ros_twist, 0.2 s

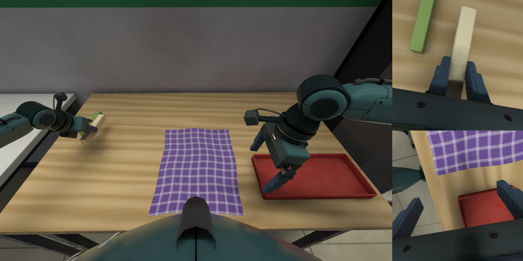R 339 -165 969, -1 20 -98, 100 0 -1, 110. L 562 411 874, 56 -5 -83, -8 -100 0, 23. Base. Head 0 46. Camera 110 0 1333, 70 0 -72, 0 -100 0

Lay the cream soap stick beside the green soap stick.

right_twist: {linear: {x: 0.000, y: 0.000, z: 0.000}, angular: {x: 0.00, y: 0.00, z: 0.00}}
right_gripper: {position: 0.110}
left_twist: {linear: {x: 0.102, y: 0.029, z: -0.016}, angular: {x: 0.00, y: 0.00, z: 0.00}}
left_gripper: {position: 0.000}
cmd_vel: {linear: {x: 0.000, y: 0.000}, angular: {z: 0.00}}
head: {pan: 0.00, tilt: 0.00}
